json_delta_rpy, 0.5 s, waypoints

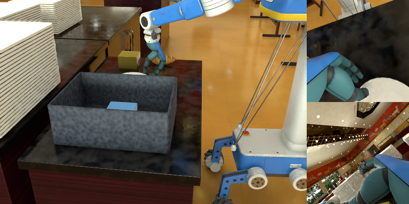R 522 -228 295, 9 99 5, 96 -10 26, 96, tips 15 -12 123, 21 106 124, 4 106 125. L 616 110 32, 47 27 -84, 73 42 54, 25, tips 15 -27 124, 21 -67 125, 4 -67 125. Camera 527 1352 518, 5 -89 -45, -100 -6 0

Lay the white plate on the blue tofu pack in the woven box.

{"right": {"position": {"x": 0.2, "y": -0.1, "z": -0.2}}, "left": {"position": {"x": 28.9, "y": 16.9, "z": -8.6}, "rotation": {"roll": 0.0, "pitch": -0.2, "yaw": 0.0}, "thumb": {"thumb_x": 0.0, "thumb_y": 0.4, "thumb_z": 0.2}, "index": {"index_x": 0.0, "index_y": -0.2, "index_z": 0.0}, "middle": {"middle_x": 0.0, "middle_y": 0.1, "middle_z": 0.0}}}
